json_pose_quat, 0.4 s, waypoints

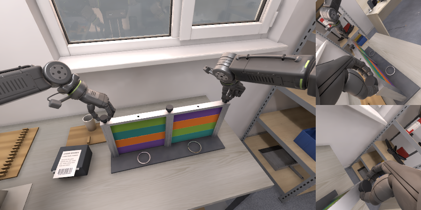R 633 -300 260, 0 0 -100, 53 -85 0, 22, tips 11 22 104, 20 57 105, 5 56 105, -8 35 48, -18 35 43. L 526 189 262, 0 1 -100, -10 99 1, 22, tips 15 -22 104, 20 -56 105, 6 -58 105, -9 -36 47, -18 -35 43. Base. Head -1 41. Camera 136 -2 665, 75 -1 -66, -2 -100 0
{"right": {"position": [0.633, -0.300, 0.260], "rotation": [0.002, -0.961, -0.277, -0.002], "gripper": 0.022, "thumb": [0.011, 0.022, 0.104], "index": [0.020, 0.057, 0.105], "middle": [0.005, 0.056, 0.105], "ring": [-0.008, 0.035, 0.048], "little": [-0.018, 0.035, 0.043]}, "left": {"position": [0.526, 0.189, 0.262], "rotation": [0.001, -0.050, 0.999, 0.003], "gripper": 0.022, "thumb": [0.015, -0.022, 0.104], "index": [0.020, -0.056, 0.105], "middle": [0.006, -0.058, 0.105], "ring": [-0.009, -0.036, 0.047], "little": [-0.018, -0.035, 0.043]}, "base": [0.000, 0.000, 0.000], "head": [-0.018, 0.722]}

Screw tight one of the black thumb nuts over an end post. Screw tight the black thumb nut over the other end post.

{"right": {"position": [0.634, -0.300, 0.260], "rotation": [0.002, -0.905, -0.425, -0.001], "gripper": 0.024, "thumb": [0.011, 0.021, 0.104], "index": [0.020, 0.058, 0.105], "middle": [0.005, 0.057, 0.105], "ring": [-0.008, 0.034, 0.049], "little": [-0.018, 0.034, 0.043]}, "left": {"position": [0.529, 0.190, 0.261], "rotation": [-0.001, -0.210, 0.978, 0.003], "gripper": 0.024, "thumb": [0.015, -0.021, 0.104], "index": [0.020, -0.059, 0.105], "middle": [0.006, -0.059, 0.104]}}
